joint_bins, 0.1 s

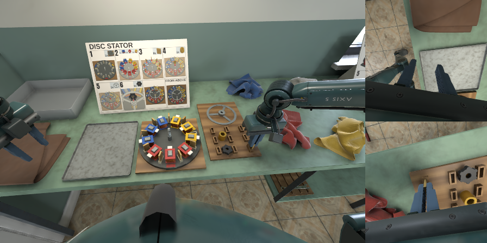R joints 104 59 -126 110 -91 66 49, 415 -293 53, 0 0 -100, 0 100 0, 5. L joints 91 77 -91 114 -90 90 -75, 393 364 148, 1 0 -100, 93 -37 1, 41. Torso joints 378. Base. Camera 109 -9 507, 69 -7 -72, -11 -99 0

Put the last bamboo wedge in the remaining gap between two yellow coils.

128 128 128 128 128 128 128 0 128 128 128 128 128 128 128 95 128 128 128 128
